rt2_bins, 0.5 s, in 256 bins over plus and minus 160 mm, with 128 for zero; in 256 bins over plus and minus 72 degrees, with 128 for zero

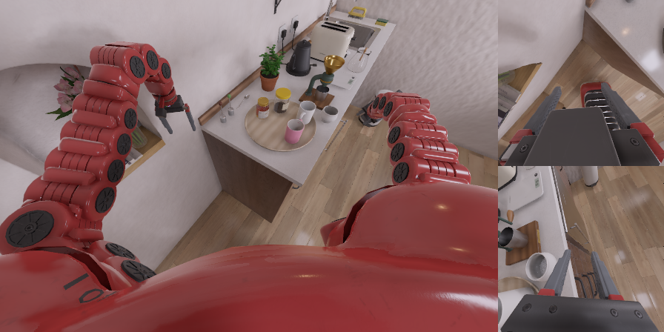R 649 -650 108, 50 -36 -79, -84 -41 -35, 40. L 655 168 178, 0 0 -100, 0 -100 0, 80. Camera 151 -13 669, 50 -9 -86, -17 -98 0

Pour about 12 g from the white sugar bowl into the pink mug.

0 190 189 124 99 128 167 128 128 128 128 128 128 128 0
